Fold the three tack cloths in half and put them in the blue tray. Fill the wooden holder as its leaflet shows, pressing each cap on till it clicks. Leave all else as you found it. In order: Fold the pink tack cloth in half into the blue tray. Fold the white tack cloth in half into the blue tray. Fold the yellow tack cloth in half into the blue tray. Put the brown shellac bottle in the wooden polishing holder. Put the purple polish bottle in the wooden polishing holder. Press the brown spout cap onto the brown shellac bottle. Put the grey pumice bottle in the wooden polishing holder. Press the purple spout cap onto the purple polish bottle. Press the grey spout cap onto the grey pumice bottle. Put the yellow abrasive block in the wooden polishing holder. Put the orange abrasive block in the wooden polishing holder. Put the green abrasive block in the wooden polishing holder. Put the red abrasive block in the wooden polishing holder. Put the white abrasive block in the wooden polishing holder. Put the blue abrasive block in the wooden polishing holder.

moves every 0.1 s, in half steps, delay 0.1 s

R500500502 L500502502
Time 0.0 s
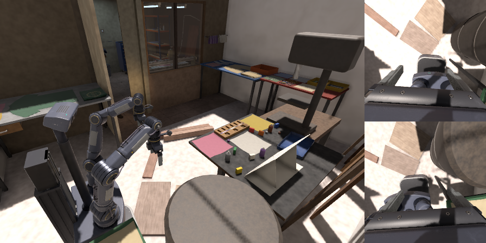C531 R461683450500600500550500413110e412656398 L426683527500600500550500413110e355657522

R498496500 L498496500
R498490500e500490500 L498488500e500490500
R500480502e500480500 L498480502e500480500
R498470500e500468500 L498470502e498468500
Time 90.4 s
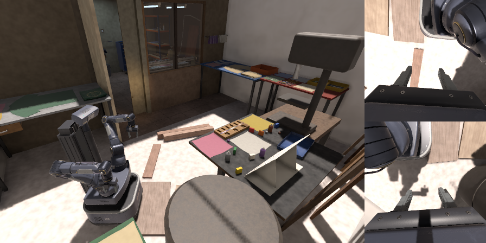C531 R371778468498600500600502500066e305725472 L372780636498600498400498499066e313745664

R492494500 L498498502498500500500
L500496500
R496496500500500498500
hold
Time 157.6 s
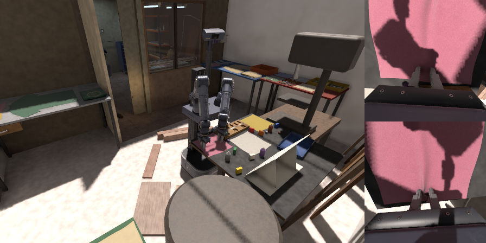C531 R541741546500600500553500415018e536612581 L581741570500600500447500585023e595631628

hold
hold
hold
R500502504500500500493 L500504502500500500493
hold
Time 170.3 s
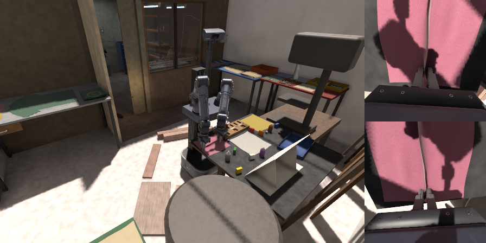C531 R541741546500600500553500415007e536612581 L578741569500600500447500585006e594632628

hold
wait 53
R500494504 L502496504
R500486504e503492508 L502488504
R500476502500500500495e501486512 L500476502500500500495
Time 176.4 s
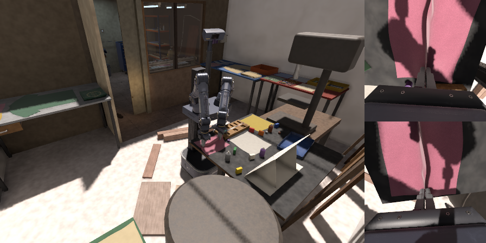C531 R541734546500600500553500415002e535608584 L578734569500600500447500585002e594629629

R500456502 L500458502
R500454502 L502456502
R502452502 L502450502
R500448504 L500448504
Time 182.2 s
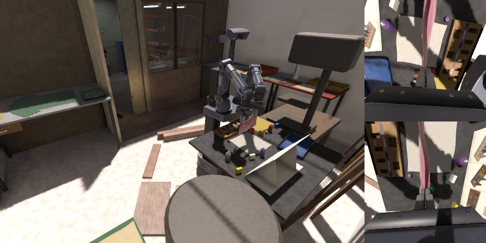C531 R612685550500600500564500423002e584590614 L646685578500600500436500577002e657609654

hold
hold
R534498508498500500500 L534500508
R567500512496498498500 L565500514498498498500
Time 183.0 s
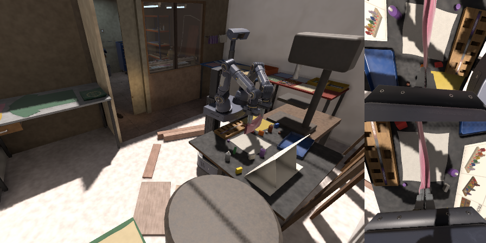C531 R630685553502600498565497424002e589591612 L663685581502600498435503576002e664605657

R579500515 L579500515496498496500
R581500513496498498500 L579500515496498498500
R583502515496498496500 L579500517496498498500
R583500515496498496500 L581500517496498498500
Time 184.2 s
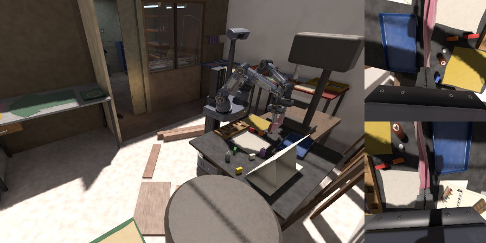C531 R683687560508599491567488427002e619598608 L715687590508599491433512573002e686602665

R581500513496498498500e562526506 L579502517496498496500
R575500513496498498500 L571502514
R548500509 L547500511
R516500505498500498500
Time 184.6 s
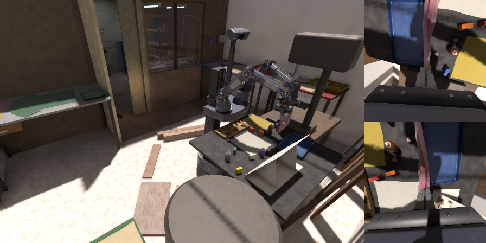C531 R698687563509599489568486428002e630603609 L730687592510599489432515572002e693603666

R498498502
hold
hold
hold
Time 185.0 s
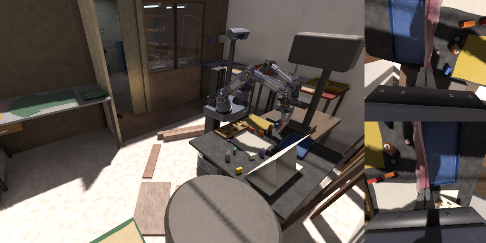C531 R698687563510599489568485428002e629603609 L730687592510599489433515572002e693603666

R498498500
R498498500 L498498500
hold
hold
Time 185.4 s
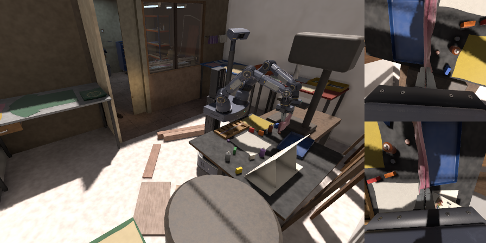C531 R698687562510599489568485428002e629603609 L730687592510599489433515572002e693603666

hold
L498498502498500500500
hold
hold
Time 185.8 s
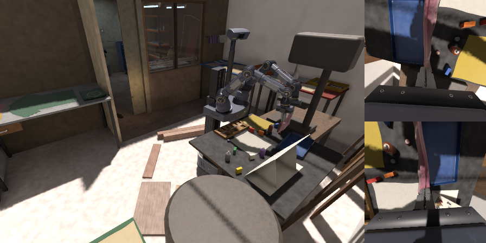C531 R698687562510599489568485428002e630603609 L730687592510599489433515572002e693603667

hold
hold
hold
hold
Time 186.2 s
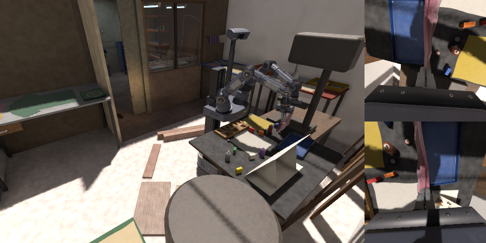C531 R698687562510599489568485428002e629603609 L730687592510599489433515572002e693603667

hold
hold
hold
hold
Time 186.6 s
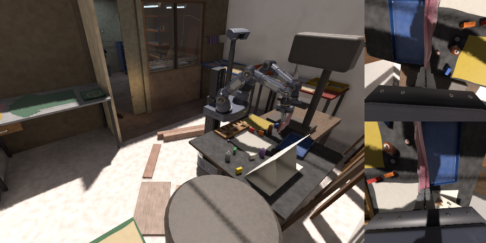C531 R698687562510599489568485428002e629603609 L730687592510599489433515572002e693603667

hold
hold
hold
hold
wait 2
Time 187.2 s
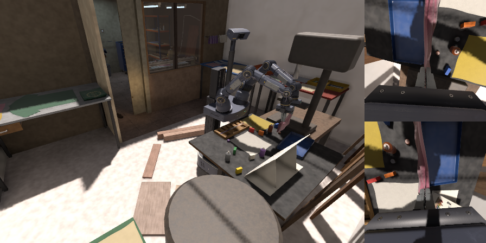C531 R698687562510599489568485428002e629603609 L730687592510599489433515572002e693603667

hold
R513506483496500496500 L515506483496500496500
R528514464491500491500 L530514464491500491500
R535518454489500489500 L537520454489500489500
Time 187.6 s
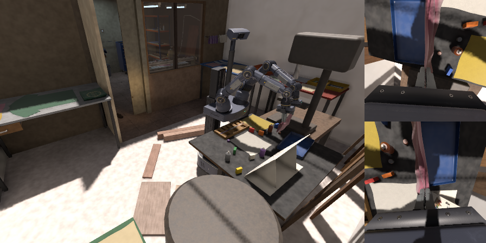C531 R700688560512598487567483428002e630603609 L731688590512598487433517572002e693604666

R537518454489500489500 L537518454489500489500
R535516456489500489500 L535514456489500489500
R535516456487500489500 L535514456487500489500
R535516456487502489500 L537516456487500489500
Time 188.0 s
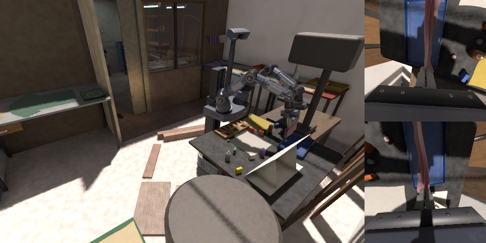C531 R708692549520596478565471430002e636610604 L740692579520596478435529570002e696611659

R535516456489502489500 L535516456489500489500
R535514456489500489500 L535516456489500489500
R535514458489500489500 L535516456489500489500
R535516456489500489500 L535516456487502489500
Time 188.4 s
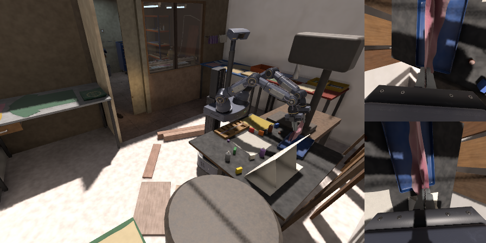C531 R715696541526592472563462432002e639615602 L747696570526592472437538568002e697617655

R535518458489500489500 L535516458489502489500
R532522462489500489500 L532522462489500489500
R528528468491500491500 L528528468491500491500
R526532472493500492500 L528534472492500494500
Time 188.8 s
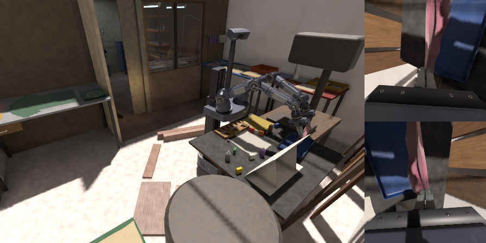C531 R722700532532588465560453435002e644623599 L754700561532588465440548565002e700625649

R526534474492500494500 L526534474492500494500
R517530481494500496500 L517530481
R506524492 L508524493
R502522498 L502520498
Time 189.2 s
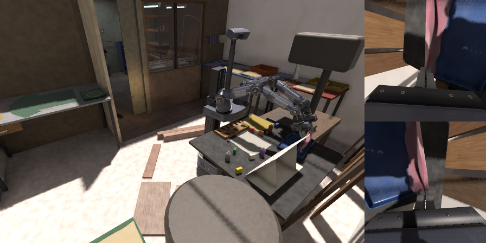C531 R727708527535585461558448438002e648632596 L759708556535585461442552563002e702635645

R502520498 L500518498
R500512498 L500512498
L500504502
hold
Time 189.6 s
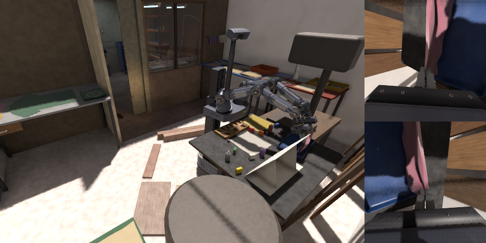C531 R728711526535585461558448437002e649634595 L760711555535585461442552563002e703637644

hold
hold
hold
hold
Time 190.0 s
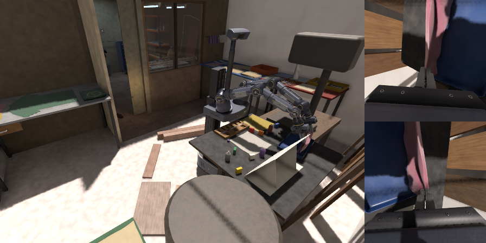C531 R728711526535585461558448437002e649634595 L760711556535585461442552563002e703637645

L500496502
hold
hold
hold
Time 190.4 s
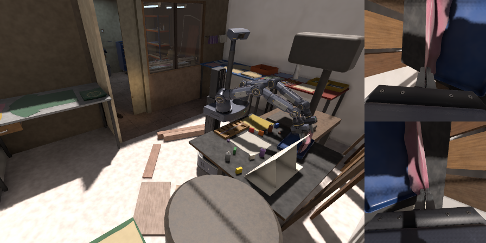C531 R728711526535585461558448437002e649634595 L760711556535585461442552563002e703637645

hold
hold
hold
L498498502
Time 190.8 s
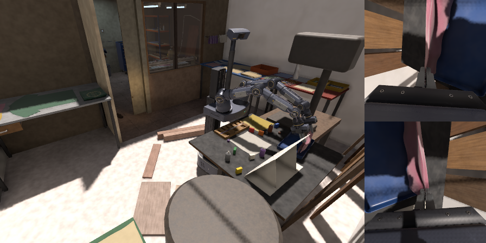C531 R727711526535585461558448437002e649634595 L760711556535585461442552563002e703637645

hold
hold
hold
R489506513 L489506513
R478514525 L478514525
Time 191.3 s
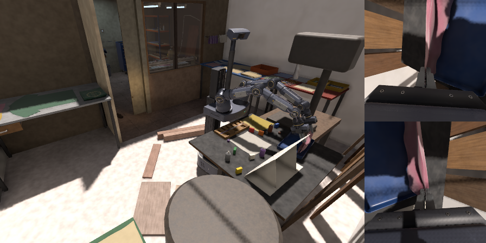C531 R727711526535585461558448437002e648633595 L760711556535585461442552563002e702636645

R472518532 L472516532
R470518532 L470518534
R470522534 L470524534
R468526534 L468526534
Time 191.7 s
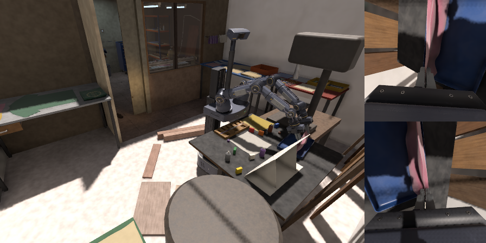C531 R722715532535585461558447438002e646626598 L754715562535585461442552563002e699629647

R468530534 L468530536e476484499
R472532532 L470532534
R472538530502500502500 L472538532
R474540528 L474540528502500502500
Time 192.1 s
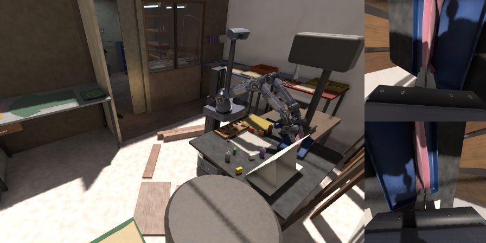C531 R716722539535585461558448437002e646624601 L748722569535585461442552563002e694625647

R476542527502500502500 L476542525
R478540525 L479540523502500502500
R483540521502500502500 L483538519502500502500
R485536517502500502500 L487536517502500502500
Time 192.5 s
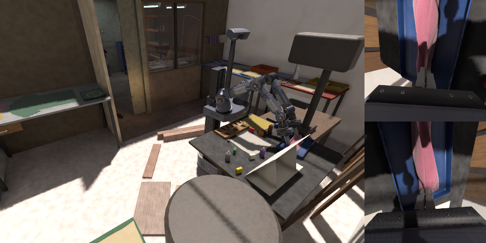C531 R711731544534586462559449437002e648625602 L743731574534586462441551563002e693627645

R489528511502500502500 L489528513
R494518508502500502500 L494518508502500500500
R496514506 L494512506504500502500
R496510504502500500500 L496512506
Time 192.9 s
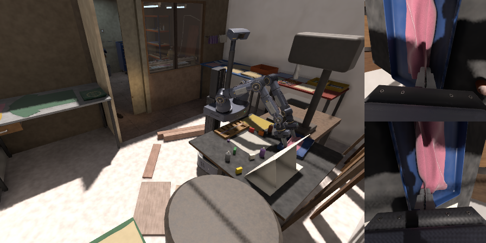C531 R709737546533587464559451436002e650627601 L741736576533587464441549564002e693629644

R496506504
hold
hold
L500506504
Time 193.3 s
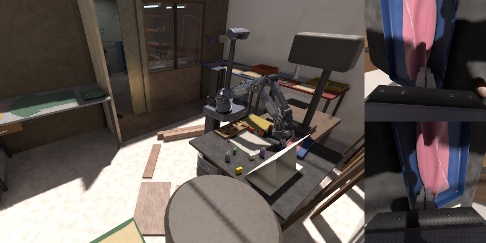C531 R709738546533588464559452436002e649628601 L741737576532587464441549564002e693629644

hold
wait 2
R504480498 L504486502
R508462493 L508468497
R511450491e492482505 L509454491
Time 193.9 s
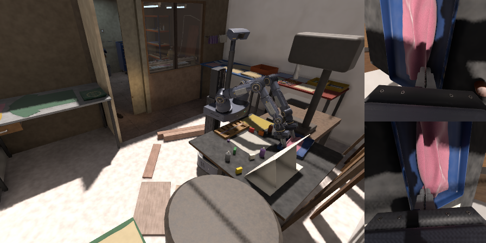C531 R709736546533588464559452436002e648626601 L741735576532588465441548565002e694628645

R509450491e492484505 L509448491
R513442487498500500500 L513442487498500498500
R517434479496500498500 L519432479496500496500
R521426477494500496500 L521428477494500496500
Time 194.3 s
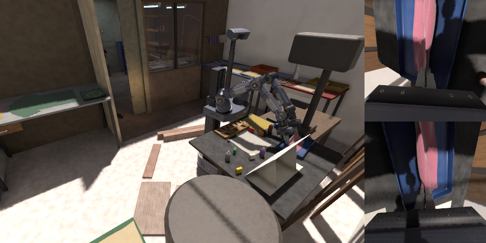C531 R712726544533587464559451436002e647623602 L744726573533587464441548564002e694625647

R524428475494500494500 L522426475494500496500
R530432470494500494500 L528434470492500494500
R534440462492500494500 L536438462492500494500
R539442456492500494500 L541442458492500494500
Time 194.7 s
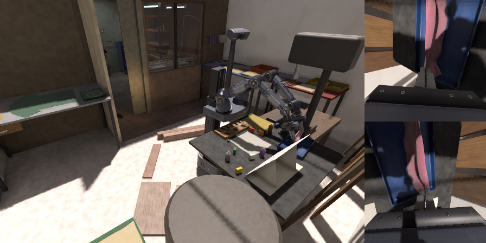C531 R717712538536585461558447438002e644620602 L749712567536585461443553562002e695621650

R539448456492500494500 L541446458492500494500
R539464458493500492500 L539464456493500492500
R537484460493500492500 L537486458493500492500
R537496460492500494500 L537498460492500494500
